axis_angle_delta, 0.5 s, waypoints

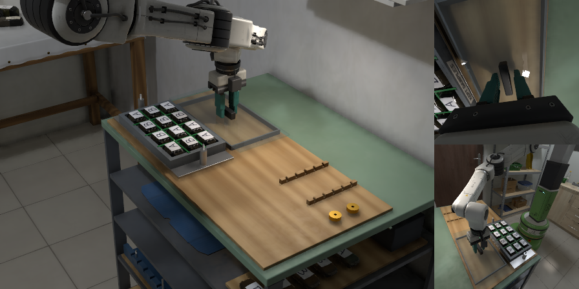R 841 359 42, 0 0 -100, 100 9 0, 32. Base. Camera 73 -993 871, 41 75 -52, 88 -47 1

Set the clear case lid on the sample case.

position: 0.0 0.0 0.1; rotation: 0.64 -0.76 -0.10 0.2; gripper: 0.8
